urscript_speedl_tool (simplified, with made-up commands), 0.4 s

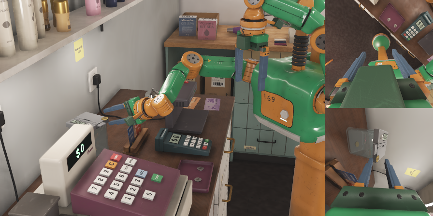R -190 584 1278, -79 38 49, -33 -93 19, 35. L 231 397 1080, 0 100 0, -52 0 86, 80. Camera 728, -1 40 92, 100 2 0

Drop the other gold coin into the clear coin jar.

right: speedl(in_tool([-0.003, 0.004, 0.026, 0.00, 0.02, -0.01]), a=5)
right: rq_move(144)
left: speedl(in_tool([0.000, 0.001, 0.000, 0.00, 0.00, 0.00]), a=5)
left: rq_move(0)
